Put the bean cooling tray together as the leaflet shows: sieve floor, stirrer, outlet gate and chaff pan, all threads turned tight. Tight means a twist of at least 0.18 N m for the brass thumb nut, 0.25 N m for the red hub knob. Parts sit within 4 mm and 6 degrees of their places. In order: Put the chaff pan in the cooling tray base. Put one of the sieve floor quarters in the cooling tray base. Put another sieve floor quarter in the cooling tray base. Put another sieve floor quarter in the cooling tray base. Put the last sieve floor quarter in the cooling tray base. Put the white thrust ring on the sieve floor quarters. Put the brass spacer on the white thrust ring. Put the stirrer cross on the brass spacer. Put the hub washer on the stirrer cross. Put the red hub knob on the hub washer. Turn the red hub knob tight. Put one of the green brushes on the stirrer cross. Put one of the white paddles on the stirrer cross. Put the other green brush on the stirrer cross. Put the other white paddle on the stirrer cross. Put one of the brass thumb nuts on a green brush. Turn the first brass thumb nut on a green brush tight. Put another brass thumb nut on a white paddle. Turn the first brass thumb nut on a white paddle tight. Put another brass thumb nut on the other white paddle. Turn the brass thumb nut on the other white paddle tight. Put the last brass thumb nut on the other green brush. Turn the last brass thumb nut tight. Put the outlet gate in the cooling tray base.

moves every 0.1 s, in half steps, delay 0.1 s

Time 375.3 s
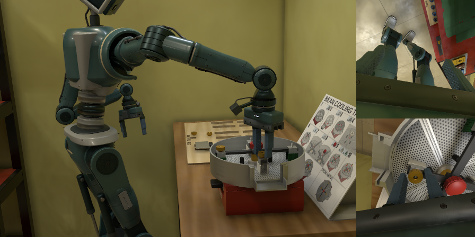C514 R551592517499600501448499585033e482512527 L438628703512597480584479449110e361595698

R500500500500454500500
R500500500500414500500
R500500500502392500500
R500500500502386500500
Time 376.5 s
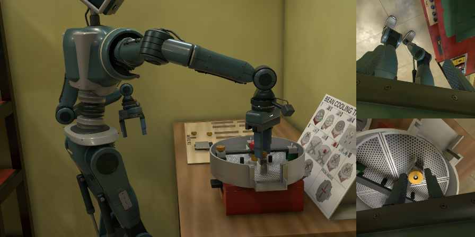C514 R551592517499600501451500413033e481514527 L438627702512597480584479449110e361595698

R500500500502386500500
R500500500502386500500
R500500500502388500500
R500500500502386500500
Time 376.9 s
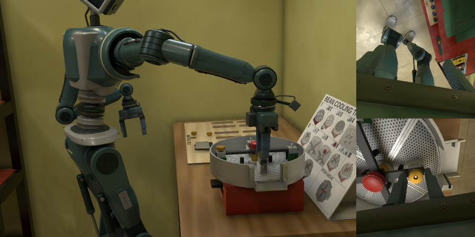C514 R551592517499600501541501409033e481514527 L438628703512597480584479449110e361595698

R500500500502386498500e496508496
R500500500502386498500
R500500500502386500500
R500500500502386500500
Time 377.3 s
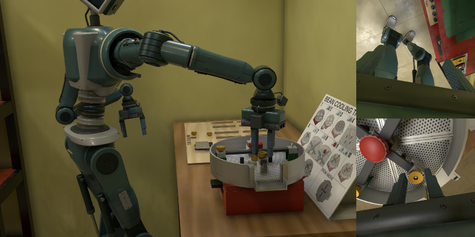C514 R551592517499600501591501459033e480515526 L438628702512597480584479449110e361595698

R500500500502386500500
R500500498500386500500
R500500500500386500500
R500500500502394500481e500508498
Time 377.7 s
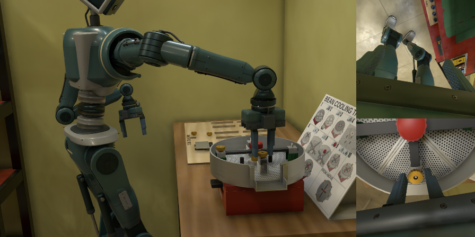C514 R551592517499600501592501539033e480515526 L438628703512597480584479449110e361595698

R500502500502432500500
R500500500500474500500
hold
R500502500500508500500
